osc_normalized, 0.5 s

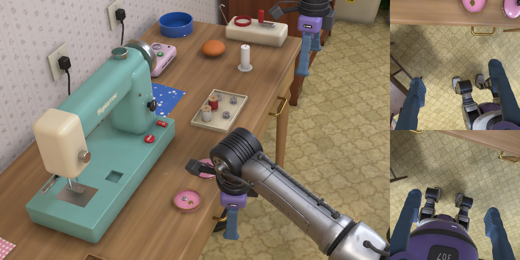R 444 31 253, 0 0 -100, 0 -100 0, 100. L 487 410 112, 12 -25 -96, 26 -93 28, 100. Camera 232 1067 897, 35 -69 -63, -91 -41 -5

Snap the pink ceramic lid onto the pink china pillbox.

[0.000, 0.000, 0.000, 0.000, 0.000, 0.000, -1.00, 0.532, -0.705, -0.227, 0.228, -0.123, -0.200, -1.00]
